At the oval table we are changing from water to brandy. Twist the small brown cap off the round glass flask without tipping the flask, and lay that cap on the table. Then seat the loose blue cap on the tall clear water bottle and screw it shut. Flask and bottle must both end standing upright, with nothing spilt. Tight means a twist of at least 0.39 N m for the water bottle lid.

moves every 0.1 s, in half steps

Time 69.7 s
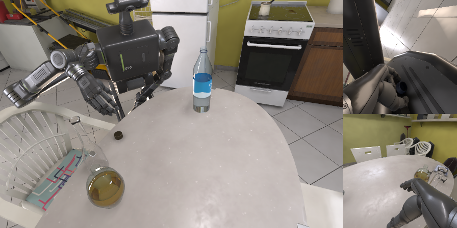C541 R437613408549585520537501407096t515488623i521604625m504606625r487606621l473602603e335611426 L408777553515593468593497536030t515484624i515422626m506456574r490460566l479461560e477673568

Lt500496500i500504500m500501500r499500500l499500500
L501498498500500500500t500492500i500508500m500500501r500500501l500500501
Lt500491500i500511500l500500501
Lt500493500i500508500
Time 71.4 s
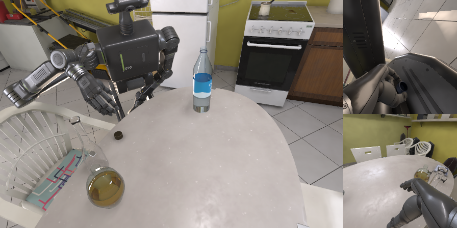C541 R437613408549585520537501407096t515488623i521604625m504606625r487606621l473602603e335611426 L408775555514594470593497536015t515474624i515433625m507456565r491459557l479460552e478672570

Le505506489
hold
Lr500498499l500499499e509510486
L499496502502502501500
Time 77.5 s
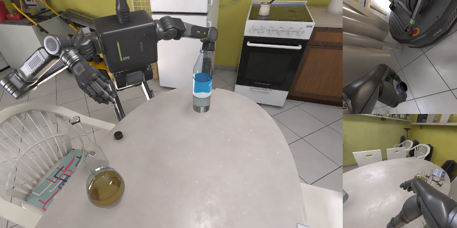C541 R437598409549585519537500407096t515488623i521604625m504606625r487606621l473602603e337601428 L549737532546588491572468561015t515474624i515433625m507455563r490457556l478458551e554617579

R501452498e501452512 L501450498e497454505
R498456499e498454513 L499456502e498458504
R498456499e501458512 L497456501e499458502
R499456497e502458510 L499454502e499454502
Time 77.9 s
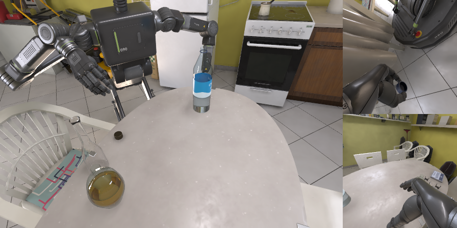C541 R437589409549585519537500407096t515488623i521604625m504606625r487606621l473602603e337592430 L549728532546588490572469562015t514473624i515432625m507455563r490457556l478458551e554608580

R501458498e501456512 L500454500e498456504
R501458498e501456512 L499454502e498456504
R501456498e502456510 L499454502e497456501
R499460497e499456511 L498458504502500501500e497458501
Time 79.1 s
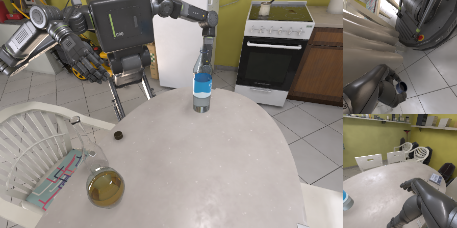C541 R437578408549585520537501407096t515488623i521604625m504606625r487606621l473602603e337577434 L548716533546589492573468561015t514473624i515432625m507455563r490457556l478458551e553594580

R498498499 L507494499498502499500
L517492497
L536486495496506498500
L553480492493508497500
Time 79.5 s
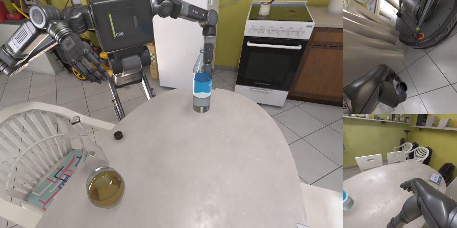C541 R437578408549585520537501407096t515488623i521604625m504606625r487606621l473602603e337577434 L553714532546588489574469560015t514473624i515432625m507455563r490457556l478458551e553593581

L573474491490512497500
L590468488488516497500e499488511
L604462486487518496500
L606460482485518495500
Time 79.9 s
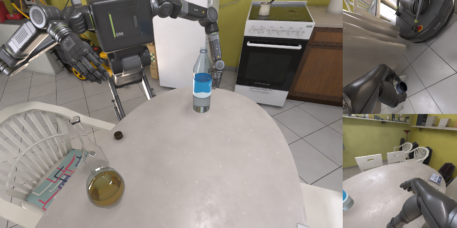C541 R437578408549585520537501407096t515488623i521604625m504606625r487606621l473602603e337577434 L572708529546585476579472554015t514473624i515432625m507455563r490457556l478458551e552591584

L602454482485520495500
L595446477480522495500
L584434472475522497500
L566424465471524500500
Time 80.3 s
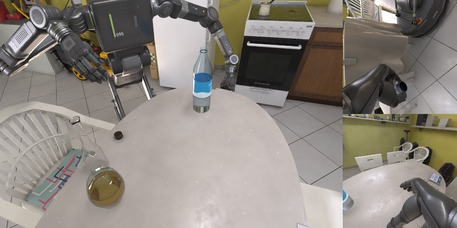C541 R437578408549585520537501407096t515488623i521604625m504606625r487606621l473602603e337577434 L590696524543579457586478545015t514473624i515432625m507455563r490457556l478458551e553591582

L544414459469524501500
L522412458468524502500
L500410458467522504500
L486408456467522504500
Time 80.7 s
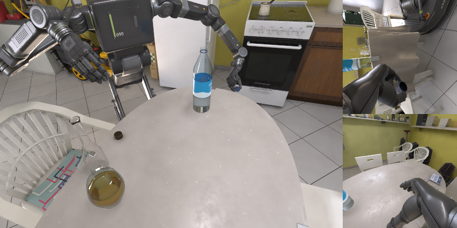C541 R437578408549585520537501407096t515488623i521604625m504606625r487606621l473602603e337577434 L593678514533568434593488534015t514473624i515432625m507455563r490457556l478458551e555588582

L473408454466522506500
L470408452465522508500
L468410451468520507500
L468414447468520507500
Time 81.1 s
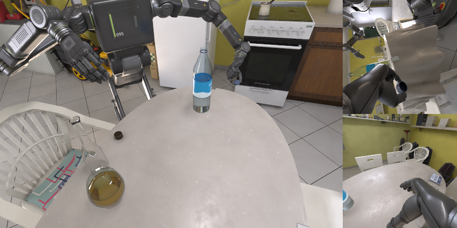C541 R437578408549585520537501407096t515488623i521604625m504606625r487606621l473602603e337577434 L587659504519552417598499522015t514473624i515432625m507455563r490457556l478458551e556583583

L466422437469520505500
L466432428469518505500
L466448417474516503500
L465462410479514501500
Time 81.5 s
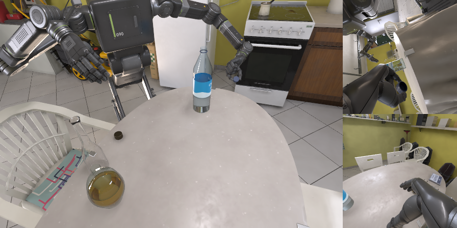C541 R437578408549585520537501407096t515488623i521604625m504606625r487606621l473602603e337577434 L580647489507535406599505509015t514473624i515432625m507455563r490457556l478458551e556585580

L468480405485510499500
L471494404487506498500
L472504405490504497500
L472508405493504497500
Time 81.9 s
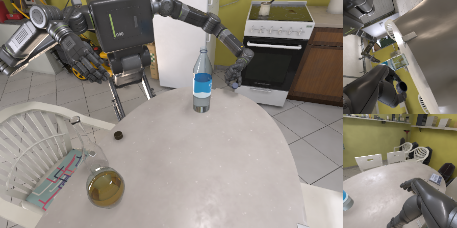C541 R437578408549585520537501407096t515488623i521604625m504606625r487606621l473602603e337577434 L574646470503527404600504504015t514473624i515432625m507455563r490457556l478458551e555597572

L476514411495502497500
L476518420496502498500
L481526438497502496500
L489532459
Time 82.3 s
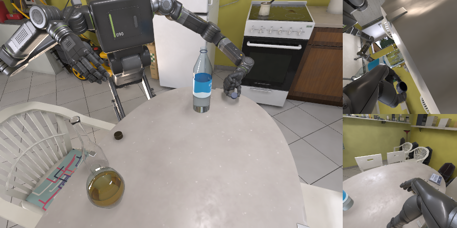C541 R437578408549585520537501407096t515488623i521604625m504606625r487606621l473602603e337577434 L570650455502524403600503502015t514473624i515432625m507455563r490457556l478458551e554606559

L493534477
L496530489500498500500
L498522495
L498516499
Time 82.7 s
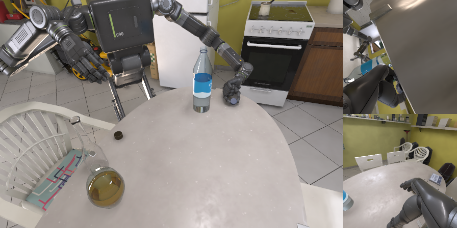C541 R437578408549585520537501407096t515488623i521604625m504606625r487606621l473602603e337577434 L569656452502524403600503503015t514473624i515432625m507455563r490457556l478458551e552610554

L497510501
L499506502
hold
hold
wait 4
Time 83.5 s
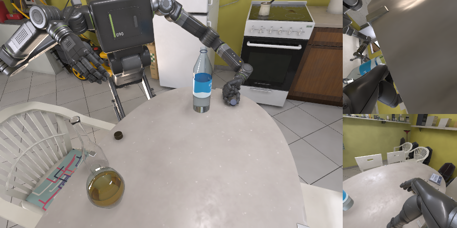C541 R437578408549585520537501407096t515488623i521604625m504606625r487606621l473602603e337577434 L569657452502524403600503503015t514473624i515432625m507455563r490457556l478458551e551611553

L497496501
hold
hold
hold
L500502500
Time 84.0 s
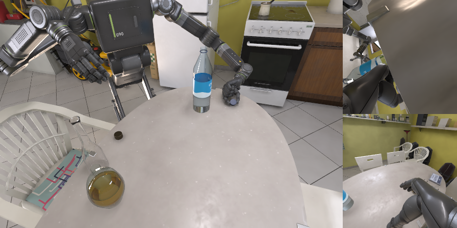C541 R437578408549585520537501407096t515488623i521604625m504606625r487606621l473602603e337577434 L569657452502524403600503503015t514473624i515432625m507455563r490457556l478458551e551611554

Lt501492498i502509498
L498502499t500497499i500503499
Lt500501500i500499500
Lt500501500i500499500
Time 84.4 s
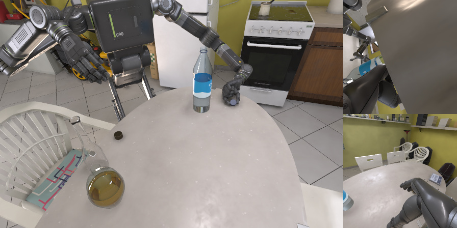C541 R437578408549585520537501407096t515488623i521604625m504606625r487606621l473602603e337577434 L569658452502524403600503503016t514475624i514431625m507455563r490457556l478458551e551611553

Lt500502500i500498500
Lt500502500i500498500
Lt501506500i500495500m500500502r500501501l500501501
Lt501507500i500493500m500501506r500501502l501503503
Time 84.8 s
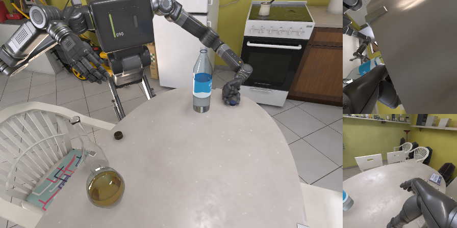C541 R437578408549585520537501407096t515488623i521604625m504606625r487606621l473602603e337577434 L569658452502524403600503503021t514477624i515428625m507455563r490457556l478458551e551611553

Lt501506500m500500506r500502506l501503506
Lm500500506r500501504l500501504
Lm500500505r500501507l500500502
Lm500501504l500500502
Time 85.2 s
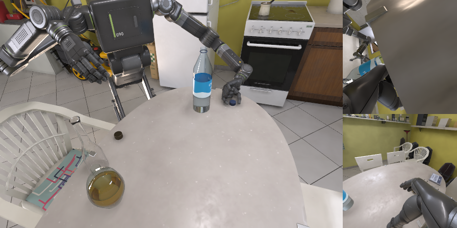C541 R437578408549585520537501407096t515488623i521604625m504606625r487606621l473602603e337577434 L569658452502524403600503503029t515483624i515423625m507456571r490459562l478460556e551611553

Lm500501503r500501503
Lr500500502
Ll501500502
L499494502
L499488502
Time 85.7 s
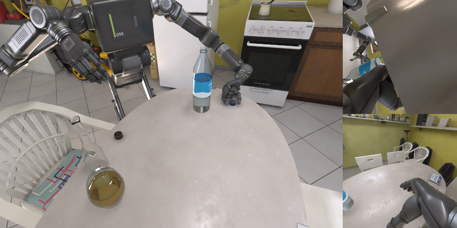C541 R437578408549585520537501407096t515488623i521604625m504606625r487606621l473602603e337577434 L569658452502524403600503503028t515483624i515423625m507457574r490460566l479461559e551611553

L499474502504498502500l500500501
L498464504510494503500
L497456507517490501500
L497454512523486502500
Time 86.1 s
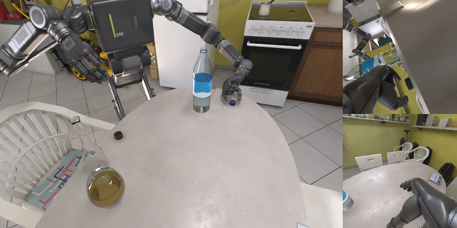C541 R437578408549585520537501407096t515488623i521604625m504606625r487606621l473602603e337577434 L569652453506530405600503507028t515483624i515423625m507457574r490460566l479461560e554606559

L495456511525484503500
L496460509522486504500
L495470506516490503500
L497480505511492501500
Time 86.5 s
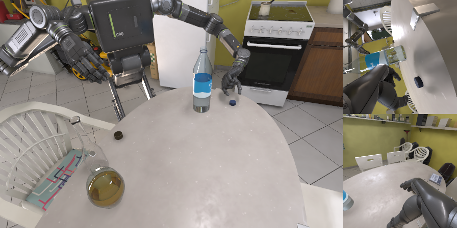C541 R437578408549585520537501407096t515488623i521604625m504606625r487606621l473602603e337577434 L569645455514544411598504517029t515483624i515423625m507457574r490460566l479461560e558595566

L498490504
hold
hold
hold
Lt500501501i501499501m500500501
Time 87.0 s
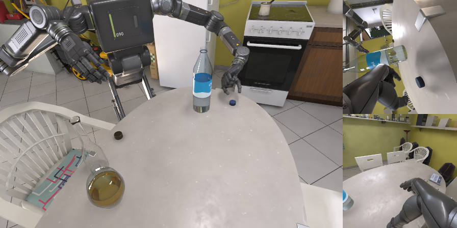C541 R437578408549585520537501407096t515488623i521604625m504606625r487606621l473602603e337577434 L569644456515546413598503519029t515483624i515423625m507457574r490460566l479461560e559593567

Lt500507502i501492502m499499512r500501505l500500501
Lt500517501i503485501m498489532r499499525l501503513
Lt500524499i505477499m498460547r497474550l499491538
Lt500522497i505480497m498441537r496441549l495459547
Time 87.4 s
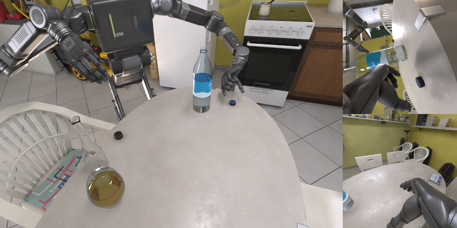C541 R437578408549585520537501407096t515488623i521604625m504606625r487606621l473602603e337577434 L569644456515546413598503519070t515504625i519402626m504435617r488450607l479461587e559593567

Lm499448517r498441529l492435528
Lm500475502r500458505l494445505
Lm500490500l499476495
Lr500492498l500493497
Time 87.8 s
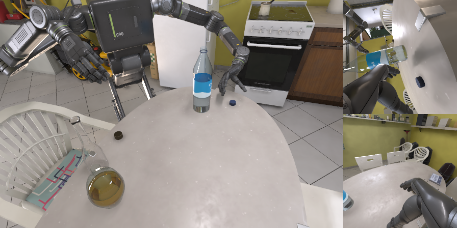C541 R437578408549585520537501407096t515488623i521604625m504606625r487606621l473602603e337577434 L569644456515546413598503519096t515512623i521397625m504395625r487396622l472400605e559593567

Ll500496498
Lr500498500
hold
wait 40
L500498500502504501500t500489502i500505501m500506500r500506500l500504502
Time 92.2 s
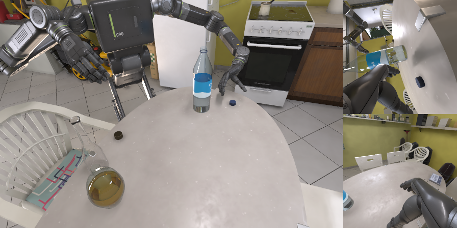C541 R437578408549585520537501407096t515488623i521604625m504606625r487606621l473602603e337577434 L569644456515546413598503519096t515512623i521396625m504393626r487393622l472396602e559593567

L500498500504508500500t500484502i500511501m500512500r500511500l500508504
L501496498510516498500t500484501i500510500r500511500l500508504
L501496498515524496500t500489500m500511500r500511500
L504496497518530495500t500490500i500506499m500511500r500511500l501506503
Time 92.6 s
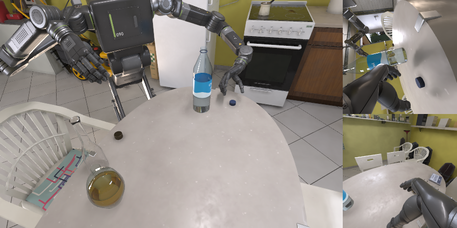C541 R437578408549585520537501407096t515488623i521604625m504606625r487606621l473602603e337577434 L569644455507551414600501509073t515495625i521408626m504406626r487406622l472404607e560593563

R500500500 L504498497520534494500t500494500i500510500m500511500r500511500l501507503
R505502503501500498500 L504498497520534494500t500494500i500511500m500510500r500510500l500510502
R514506507500498496500 L504496497520534494500i500504500m500505500r500505500l500505501
R529512514502496492500 L504496497521536492500t500501500m500501500r500503500l500505500
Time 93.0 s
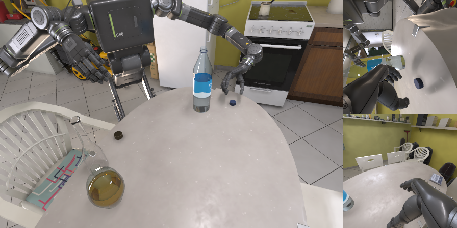C541 R439579408550584520537500407096t515488623i521604625m504606625r487606621l473602603e338578434 L569644455490562423599498485054t515488625i521418626m504418626r487418622l473415610e562594551

R544518519503494488500 L503496495521536492500t500495500i500502500m500501500
R562524523507494486500 L503498495522534491500t500499500i500502500l500501500
R577532530509492482500 L501498494523534489500t500498500l500501500
R588536533509490480500 L501498494522532486500t500501500
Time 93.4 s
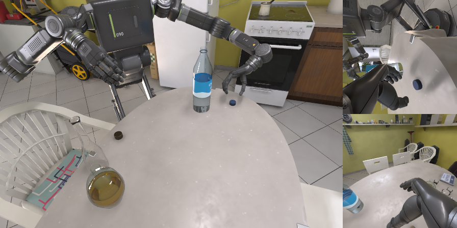C541 R451583413556578526542500409096t515488623i521604625m504606625r487606621l473602603e344584431 L569645455476574437592496461052t515486625i521419626m504419626r487419622l473416609e562592535

R592538535509488480500 L499498493523532484500
R592536535509488480500 L500498496523530484500
R593538538512490479500 L498496495522530482500
R591538537512490479500 L498498495521530479500
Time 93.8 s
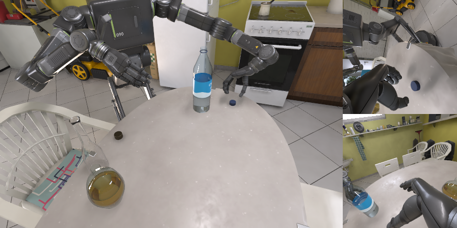C541 R470591420564568537549501413096t515488623i521604625m504606625r487606621l473602603e357595430 L569645454473585455581494441052t515486625i521419626m504419626r487419622l473417609e560589521

R593538538512490479500 L497498492521530479500
R592538535510490478500 L495498493521528479500
R594538536512490479500 L495498493522528477500
R592538535511490481500 L496500494520528476500
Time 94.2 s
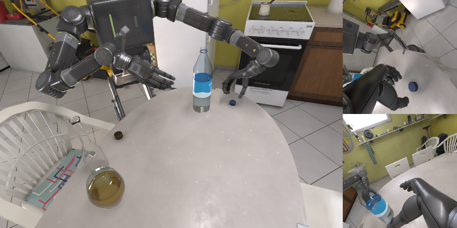C541 R490598428569555547556501417096t515488623i521604625m504606625r487606621l473602603e371606432 L569646454479594473566493425052t515486625i521419626m504419626r487419622l473417609e557586510

R592538535513490482500 L495500493520530476500
R590538534513490482500 L494500495522528477500e477482451
R586534532513490482500 L494500495521528479500e476480453
R572528526510492485500 L496498494518526480500e478482458
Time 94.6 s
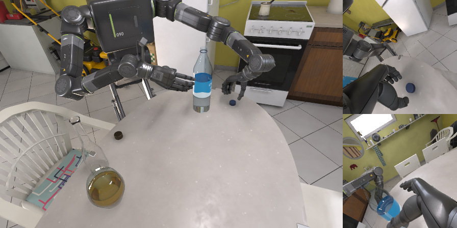C541 R509606435571541557562501422096t515488623i521604625m504606625r487606621l473602603e386614436 L569646453490599490549496413052t515486625i521419626m504419626r487419622l473417609e552582501

R555524520508496488500 L495498496515522483500
R536516513506498492500 L495498497511516485500
R522508510504498495500 L494498499508510493500
R509502504 L496498500504506495500
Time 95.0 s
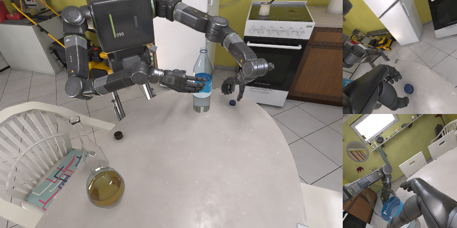C541 R518609438571534561565501424096t515488623i521604625m504606625r487606621l473602603e393616439 L569647452499600499537500407052t515486625i521419626m504419626r487419622l473417609e549581497

hold
hold
hold
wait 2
R496496503 L496498503
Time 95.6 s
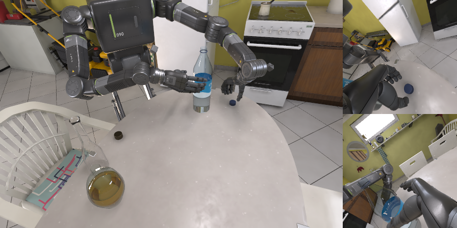C541 R518610438571534561565501424096t515488623i521604625m504606625r487606621l473602603e393616439 L569647452500600500536500407052t515486625i521419626m504419626r487419622l473417609e549581496

hold
hold
hold
R504500506 L498506504
R513504515 L499518506t500498500i500503500m500504500r500503500l500501500
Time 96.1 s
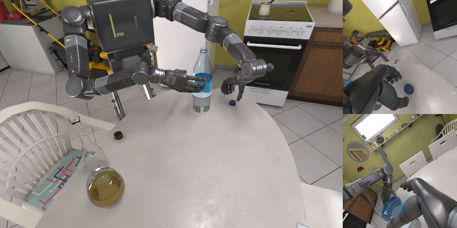C541 R518609439572534561565501424096t515488623i521604625m504606625r487606621l473602603e393617439 L569647452500600500536500407052t515486625i521419626m504419626r487419622l473417609e549581497

R528512529 L499528506t500497500i500502500m500502500l500503500
R538518540 L499532506t500492499i500504499m500503499
R545520546 L498532504t500499500i500501500
R544518543 L498530504m500501500
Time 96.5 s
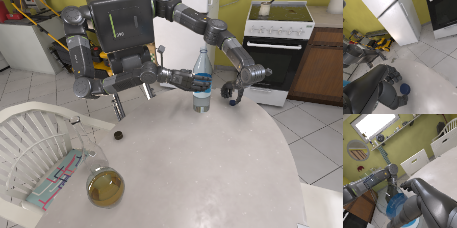C541 R526613445571534561565501424096t515488623i521604625m504606625r487606621l473602603e400619443 L569654453500600500536500407043t515481624i520423625m504423625r487422622l473420609e548584496

R535514534 L497522501
R520510523 L497512501
R507502512 L497504501
Ri500502499
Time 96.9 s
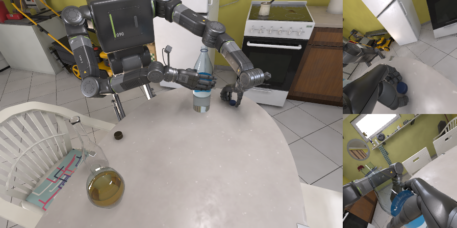C541 R531615451572534561565501424096t515488623i521604625m504606625r487606621l473602603e405621447 L569658453500600500536500407046t515484625i520422626m504423625r487422622l473420609e546586494

R499498502 L497498501
Ri500501500m500498500r500496500l500497502 Lt500497500i501503500m500503500r500503500l500501500
Ri500501500m500492500r500490500l500493504 Lt500491500i501509500m500509500r500509500l500507500
R497498501m500488500r500487500l500490505 Lt500488500i500512500m500512500r500512500l500510500
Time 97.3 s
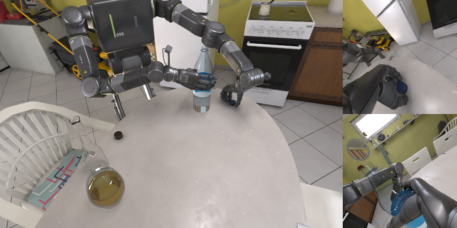C541 R532615451572534561565501424096t515488623i521604625m504605625r487604621l473601604e405621447 L569658453500600500536500407043t515482625i521424626m504424625r487423622l473421609e545586494

Rm500488500r500487500l500490504 Lt500488500i500513500m500513500r500513500l500510500
Rm500488500r500488500 Lt500498499i500502499m500501499r500507500l500508500
Rt500501501i500499501m500501500r500502500l500503499 Lt501495498i500502499m500499499r500504500l500506500
Rt501517504i500492502m500499500l500505498 Lt501489497i499504498m500500499
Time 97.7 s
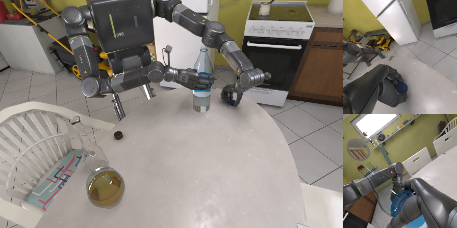C541 R532616450572534561565501424096t515487623i521604625m504591626r487591621l473591608e405621447 L569658453500600500536500407027t515475624i521432625m504433625r487437622l472434610e546586494

Rt501535505i499483504m500496500 Lt501489497m500502499
Rt502548501i499474502m500486498r500493501l500498501 Li500507499m500504499
Rt501541500i499473502m500485498r500493501l500497501 Li500508498r500501500l500501500
Ri500472502m500484498r500493501l500497501
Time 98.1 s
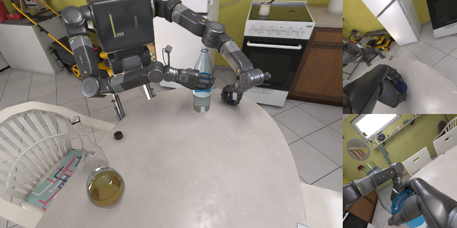C541 R532616451572534561565501424079t515500626i520595626m504592625r487593622l473593608e405621447 L569658453500600500536500407025t515473624i521432626m504433625r487438622l472436610e545586494

Ri500481501m500483498r501493500
Rt500537499l500499501
Lt501493499i499504499m501502499
L496492503
